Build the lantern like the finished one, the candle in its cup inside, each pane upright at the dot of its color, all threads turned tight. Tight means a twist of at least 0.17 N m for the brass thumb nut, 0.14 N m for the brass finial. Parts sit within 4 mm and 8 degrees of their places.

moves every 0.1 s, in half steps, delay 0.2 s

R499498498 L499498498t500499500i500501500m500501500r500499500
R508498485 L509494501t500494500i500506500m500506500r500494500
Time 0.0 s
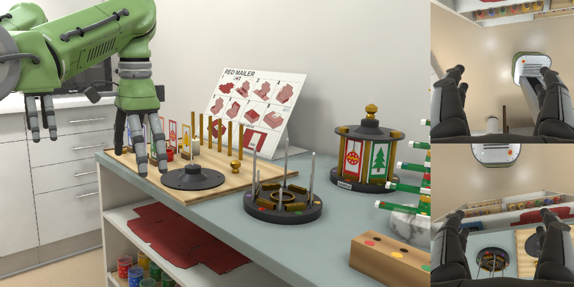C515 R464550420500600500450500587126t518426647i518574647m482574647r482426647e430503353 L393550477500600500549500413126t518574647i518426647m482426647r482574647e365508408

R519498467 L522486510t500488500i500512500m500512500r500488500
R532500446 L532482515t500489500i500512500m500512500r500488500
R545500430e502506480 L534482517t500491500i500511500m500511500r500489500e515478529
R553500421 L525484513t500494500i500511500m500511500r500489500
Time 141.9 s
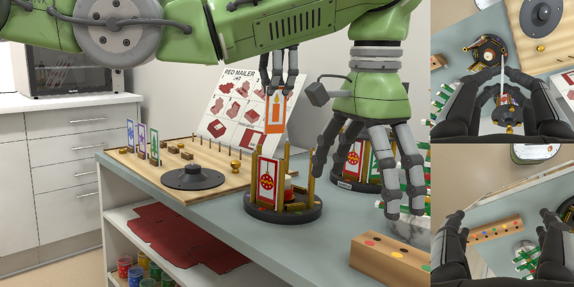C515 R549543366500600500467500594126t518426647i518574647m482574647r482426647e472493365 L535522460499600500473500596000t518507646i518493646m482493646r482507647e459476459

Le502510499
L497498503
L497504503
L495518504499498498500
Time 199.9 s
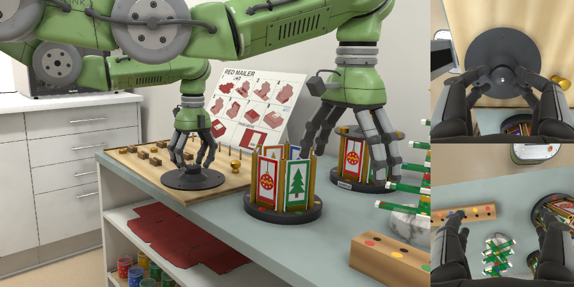C515 R553543393500600500448500585126t518426647i518574647m482574647r482426647e479492376 L486574485499600500583501556043t518529646i518470647m482470646r482529646e414508459

hold
hold
Lt500498500i500503500m500502500r500498500
L498500501t500496500i500505500m500504500r500496500
Lt500496500
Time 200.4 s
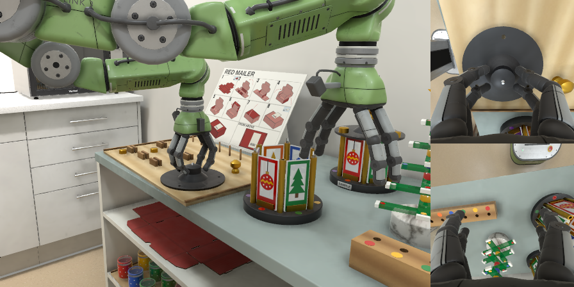C515 R553543393500600500448500585126t518426647i518574647m482574647r482426647e479492376 L486575485500600500583500556043t518529646i518470647m482470646r482529646e413509459

Lt500496500i500505500m500504500r500496500
Lt500496500i500505500m500504500r500496500
Lt500496500i500505500m500504500r500496500
Lt500496500i500505500m500504500r500496500
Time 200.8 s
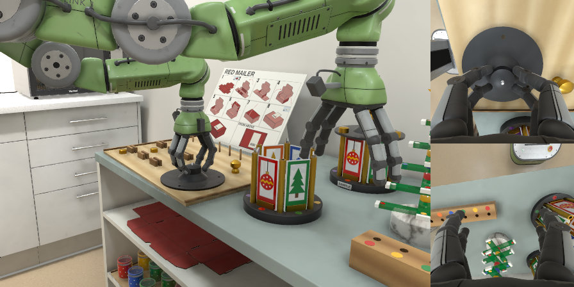C515 R553543393500600500448500585126t518426647i518574647m482574647r482426647e479492376 L486576485500600500583500556033t518525646i518476646m482475646r482525646e413509459

Lt500501500i500500499m500504500r500496500
Li500499500m500504500r500501500
Lt500495498i500508497m500506498r500494498
Lt500486496i500520494m500517494r500483494
Lt500480493i500527489m500524489r500474490
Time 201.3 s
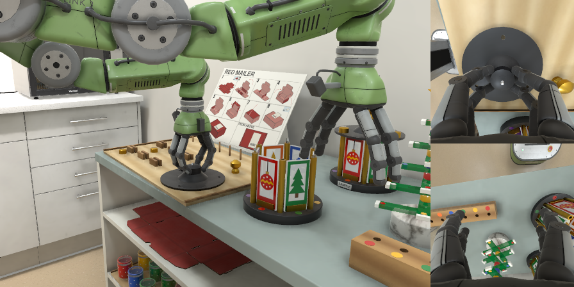C515 R553543393500600500448500585126t518426647i518574647m482574647r482426647e479492376 L486576485500600500583500556030t518524646i518478646m482479647r482523646e413509459

L498494501t500483494
L497474499
L497452499m500522491
L500436500t499482493i500527488m500525489r500474489
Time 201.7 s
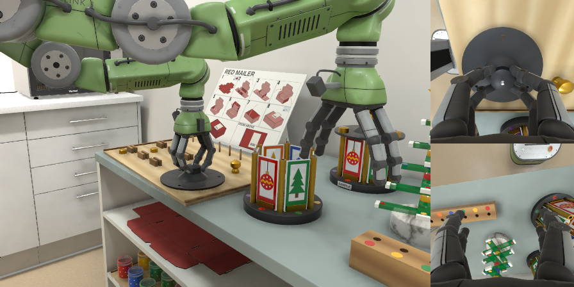C515 R553543393500600500448500585126t518426647i518574647m482574647r482426647e479492376 L486575485500600500583500556023t519520646i518481646m482481645r482520646e413509459

L498430501t499480491i500530485m500529486r500470486
L498428501t499477490i500533483m500532484r500467484
L498430501
L500430500r500468484
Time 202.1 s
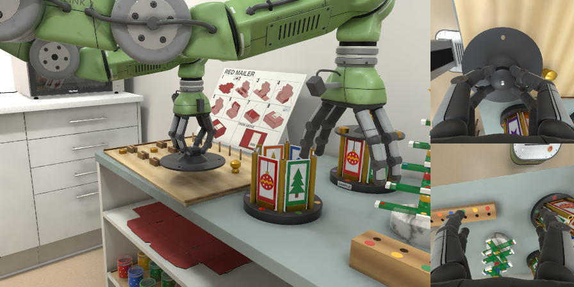C515 R553543393500600500448500585126t518426647i518574647m482574647r482426647e478492376 L486562485501600500583499556022t519519646i518481646m482481645r482520645e413505459

L498432501t499478490i500533483
L497432499
L497432499
L497440499
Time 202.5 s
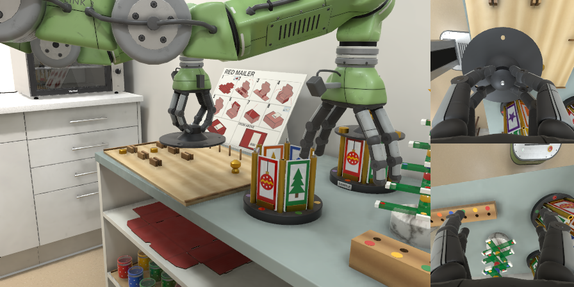C515 R553543393500600500448500585126t518426647i518574647m482574647r482426647e479492376 L486549485501600500583499556022t519519646i518481646m482481645r482520645e414499459

L498452501
L498474501
L498490501
hold
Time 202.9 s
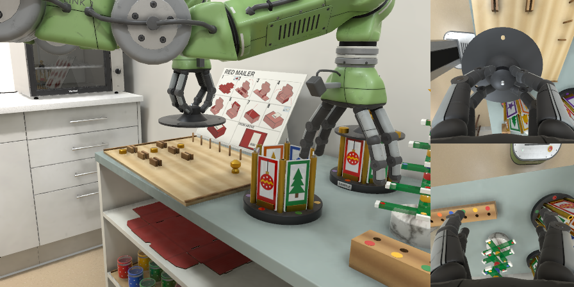C515 R553543393500600500448500585126t518426647i518574647m482574647r482426647e479492376 L486536485501600500583499556022t519519646i518481646m482481645r482520645e415492459

hold
B500500499
B501500489
B502500471
B504500455
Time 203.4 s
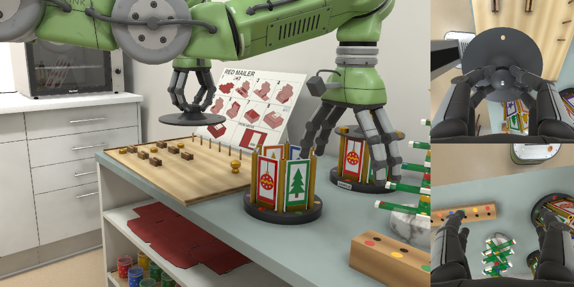C515 R553543393500600500448500585126t518426647i518574647m482574647r482426647e478492375 L486536485500600500583500556022t519519646i518481646m482481645r482520645e415491460

Li501533483m501531485r501468484 B505501447
B505501447
B503500458
B502500476
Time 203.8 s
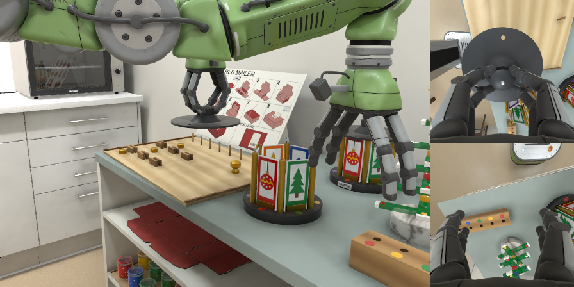C515 R552543376500600500458500591126t518426647i518574647m482574647r482426647e476492368 L497536476500600500589500546022t519519646i518481646m482481645r482520645e424491459

L494496500
hold
hold
hold
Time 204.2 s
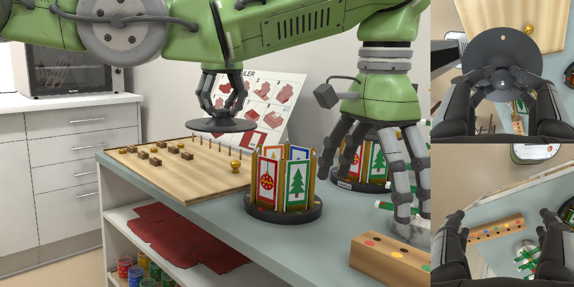C515 R551543364500600500466500594126t518426647i518574647m482574647r482426647e474492363 L504536469500600500592500538022t519519646i518481646m482481645r482520645e429491458

hold
hold
hold
hold
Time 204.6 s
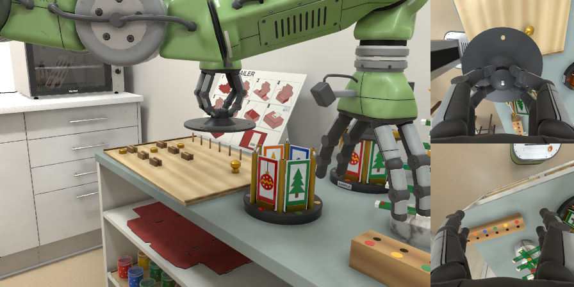C515 R550543365500600500466500594126t518426647i518574647m482574647r482426647e474492363 L504536469500600500592500538022t519519646i518481646m482481645r482520645e429491458

hold
L510494491500502500500
L526492482500506500500
L542488472500516500500
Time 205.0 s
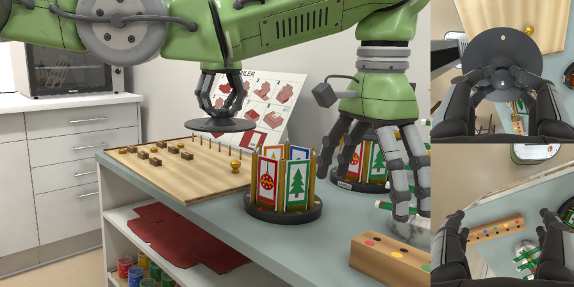C515 R550543365500600500466500594126t518426647i518574647m482574647r482426647e474492363 L504536469500600500592500538022t519519646i518481646m482481645r482520645e429491458

L550486466500526500500
L551486463499532498500t499478489i501533482m501531485r501468484
L548488464499534498500i501533482m501530485r501468484
L544486466499534498500i501533482m501530485r501468484
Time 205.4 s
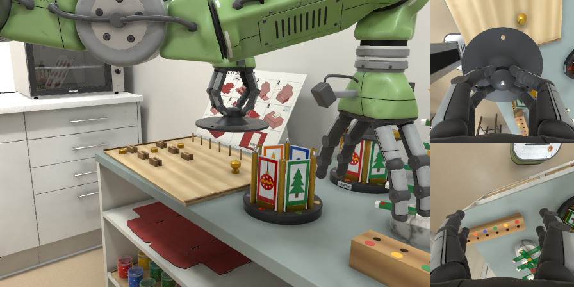C515 R550543365500600500466500594126t518426647i518574647m482574647r482426647e474492363 L511534465500600500595500530022t519519646i518481646m482481645r482520645e438490457

L544484467499532498500i501533483m501531485r501468484
L546486467499532498500t499478490i501533483m501531485r501468484
L548486466499534498500i501533483m501531486r501468484
L550488466499532498500i501534483m501531486r501468484
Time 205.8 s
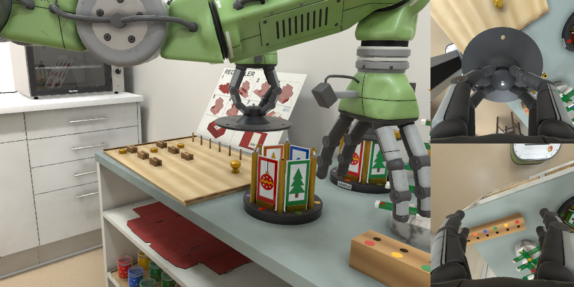C515 R550543365500600500466500594126t518426647i518574647m482574647r482426647e474492363 L523532456500600500600500503022t519519645i518481646m482481645r482519645e448488455

L550492466499528498500i501534483m501531485r501468484
L540516473499518498500i501534483m501531485r501468484
L525538480499508498500i501534483m501531485r501468484
L510544491i501534483m502531485r501468484
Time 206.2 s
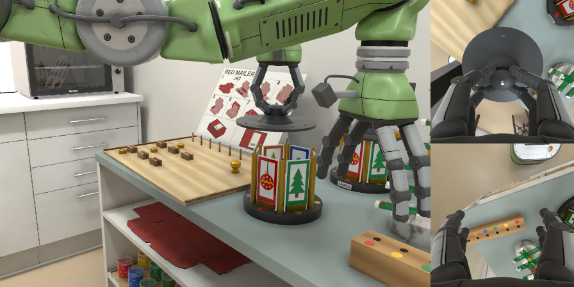C515 R550543365500600500466500594126t518426647i518574647m482574647r482426647e474492363 L533530449500600500598500481022t519519645i518481646m482481646r482519645e459485452

L500536500i502534482m502531485r502468484
L495520504i502534482m502531485r502468484
Li502534482m502531485r502468484
L496498501i502534482m502531485r502468484
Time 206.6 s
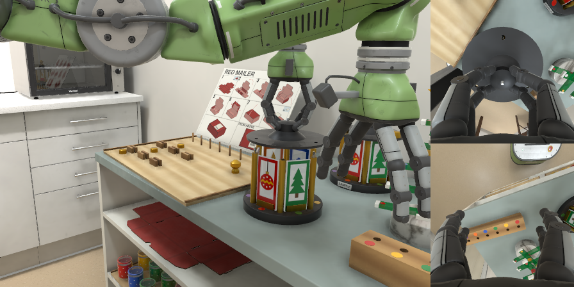C515 R551543365500600500466500594126t518426647i518574647m482574647r482426647e474492363 L539539445500600500597500475022t519519645i518481646m482481646r482519645e463489451

L496498499500500500500i502534482m502531485r502468484
Li502534482m502531485r502468484
L498502501500502500500i502534482m502531485r502468484
L498508501i502534482m502531485r502468484
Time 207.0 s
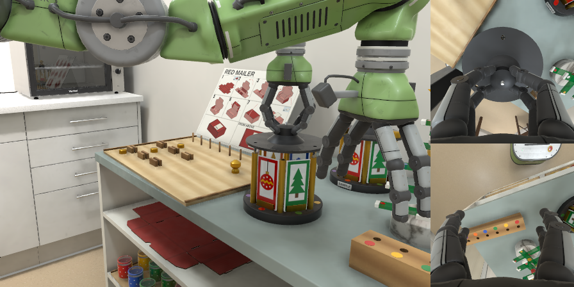C515 R550543365500600500466500594126t518426647i518574647m482574647r482426647e474492363 L539540446500600500597500475022t519519645i518481646m482481646r482519645e462490451

L496510501i502534482m502531485r502468484
L496508501i502534482m502531485r502468484
Li502534482m502531485r502468484
Li502534482m502531485r502468484
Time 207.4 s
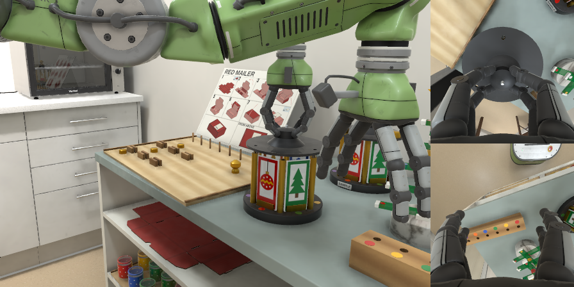C515 R550543365500600500466500594126t518426647i518574647m482574647r482426647e474492363 L539542445500600500597500474021t519519645i518481646m482481646r482519645e462491451

Li502534482m502531485r502468484
Li502534482m502531485r502468484
Li502534482m502531485r502468484
Li502534482m502531485r502468484
Li502534482m502531485r502468484
L494496502i502534482m502531485r502468484
Li502534482m502531485r502468484
Li502534482m502531485r502468484
